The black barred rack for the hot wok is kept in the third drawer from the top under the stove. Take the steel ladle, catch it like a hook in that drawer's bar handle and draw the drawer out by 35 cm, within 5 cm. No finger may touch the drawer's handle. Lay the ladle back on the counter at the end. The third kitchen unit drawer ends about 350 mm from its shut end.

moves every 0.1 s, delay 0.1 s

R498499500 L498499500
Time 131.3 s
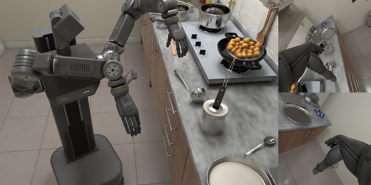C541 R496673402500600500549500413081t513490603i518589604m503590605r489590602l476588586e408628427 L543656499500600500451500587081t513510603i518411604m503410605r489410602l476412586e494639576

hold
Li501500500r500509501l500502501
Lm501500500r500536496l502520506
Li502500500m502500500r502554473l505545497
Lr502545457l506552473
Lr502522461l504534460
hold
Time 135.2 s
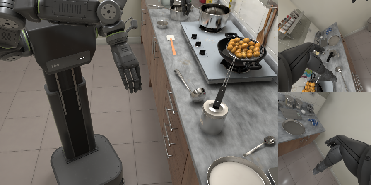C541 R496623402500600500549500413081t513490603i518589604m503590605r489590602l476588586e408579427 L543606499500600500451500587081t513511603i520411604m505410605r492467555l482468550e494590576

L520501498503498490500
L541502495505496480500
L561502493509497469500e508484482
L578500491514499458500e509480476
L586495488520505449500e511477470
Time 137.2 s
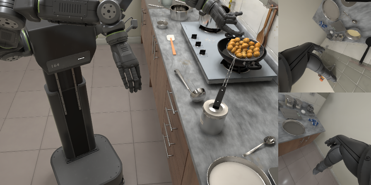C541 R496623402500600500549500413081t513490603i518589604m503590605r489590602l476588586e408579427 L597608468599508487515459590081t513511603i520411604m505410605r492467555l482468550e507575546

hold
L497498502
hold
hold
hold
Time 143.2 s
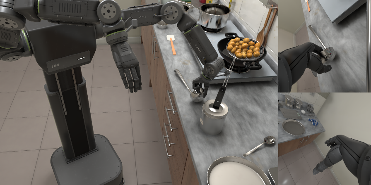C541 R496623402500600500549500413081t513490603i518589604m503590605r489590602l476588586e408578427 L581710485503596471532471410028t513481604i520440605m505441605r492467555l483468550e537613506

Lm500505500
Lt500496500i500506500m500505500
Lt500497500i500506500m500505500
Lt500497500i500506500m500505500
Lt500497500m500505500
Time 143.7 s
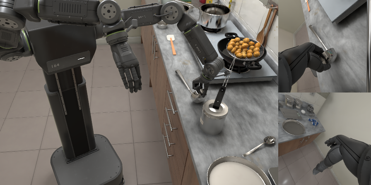C541 R496623402500600500549500413081t513490603i518589604m503590605r489590602l476588586e408578427 L581710485503595470532471410014t513475604i520449606m505448605r492467555l483468550e537613506

Lt500501500i500500499m500505500
Lm500505500
Lm500506500
Lt501491498i499504499m500503498
Lt503474490i498513495m499510493r500499498l500500498
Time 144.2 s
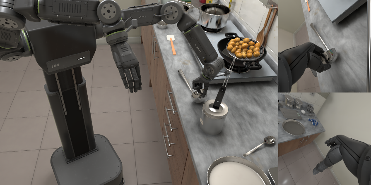C541 R496623402500600500549500413081t513490603i518589604m503590605r489590602l476588586e408578427 L581710485503595470532471410011t513476604i520450605m505456606r492467555l483468550e537613506

Lt505462479i496520491m498515488r500500497
Lt506462475i496520490m498517488
Lt506463476i497512494m498518488r500500498l501500498
Li497510496r500500498
Li497511495r500500498l501500498
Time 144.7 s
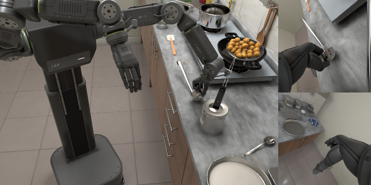C541 R496623402500600500549500413081t513490603i518589604m503590605r489590602l476588586e408578427 L581710485503595470532471410000t514469603i519459602m505458603r492466552l483468548e537613506

Lr500500498l500500498
Lt504464476i498513493r500500498
hold
Lt504463475i497512494m498516489r500500498l500499498
hold
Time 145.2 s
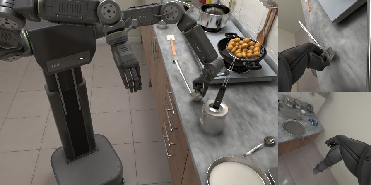C541 R496623402500600500549500413081t513490603i518589604m503590605r489590602l476588586e408578427 L581710485503595470532471410000t514469603i518459602m505459603r492466550l482467545e537613506

hold
L497494500i497510495r500499498l500499499
L496489500
L494481500
L492476500t503463475i498512494m498515490r500499499l500499499
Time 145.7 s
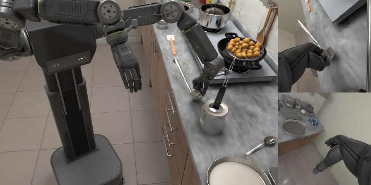C541 R496623402500600500549500413081t513490603i518589604m503590605r489590602l476588586e408578427 L581709485503595470532471410000t514469603i518459603m505459603r492465548l482466543e537612506

L491473500
L491474500
L492478500
L493483500
L495489500
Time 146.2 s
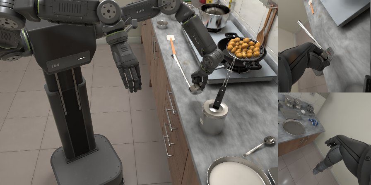C541 R496623402500600500549500413081t513490603i518589604m503590605r489590602l476588586e408578427 L578700485503595470532471410000t514469603i517458603m505459603r492465547l482465542e535604509

hold
hold
hold
L492498503499500499500
L485497506498501498500e498492515
L474496511497501497500t502463475r499499499e495484523
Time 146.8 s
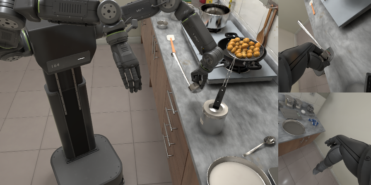C541 R496623402500600500549500413081t513490603i518589604m503590605r489590602l476588586e408578427 L577698485503595470532471410000t514469603i517458603m505459603r492465547l482465542e534602510

L465495515496502496500
L454493519495503495500e485472533
L444492523494504494500e481470539
L436492525493504494500e478472547
L432492527492504494500e476476551
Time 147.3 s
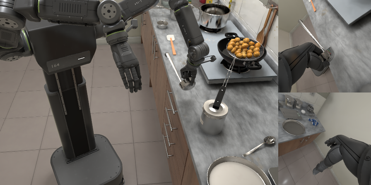C541 R496623402500600500549500413081t513490603i518589604m503590605r489590602l476588586e408578427 L564696491508593464527463411000t513469603i517458603m505459603r491464547l482465542e530592521

L430496528492505493500e476483552
L430501528492506494500e478489547
L434515526492507495500e489498530
L441530523493508497500e503509514
L452546517494509500500e522531508
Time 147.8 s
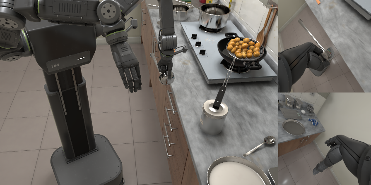C541 R496623402500600500549500413081t513490603i518589604m503590605r489590602l476588586e408579427 L541695501514588454518452414000t513469603i517458603m505459603r491464547l482465542e520585540

L462557513495510502500e533553511
L471564510496511503500e536568517
L476568510497511503500
L478569510497512503500
L477569509498512503500
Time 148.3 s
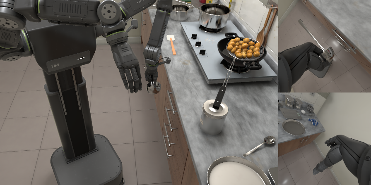C541 R497623402500600500549500413081t513490603i518589604m503590605r489590602l476588586e408579427 L523718507506584445506445417000t513469603i517458603m505459603r491464547l482465542e531604545

L475568507498514504500
L472566505498516504500
L469562503498519504500
L466557501498521504500t502463474i499511494
L465549499499523504500
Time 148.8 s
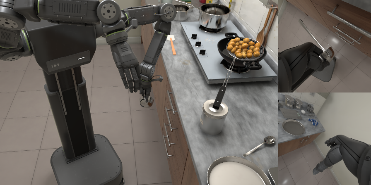C541 R496623402500600500549500413081t513490603i518589604m503590605r489590602l476588586e408579427 L513745509490581443493442419000t513469603i517458603m505459603r491464547l482465542e534637555

L464542497499524504500i499510495
L465535495499524503500i498504499m498517489
L465531494499524503500t505463475i498501500m498520487
L466529494499524503500t508465477m498521486
L466528493499525503500t510467478i498507497
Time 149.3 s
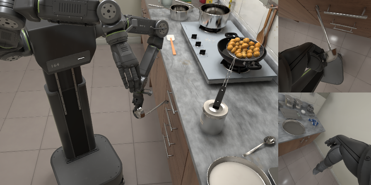C541 R496623402500600500549500413081t513490603i518589604m503590605r489590602l476588586e408579427 L499763508467579448470439426000t505466601i520459603m505455604r491464547l482465542e526660559

L467528493499525503500i498509495
L467527493499524504500
L470525493499524503500t511466478i498506497
L474523494500524503500i498503499
L479520494500525503500t512466477
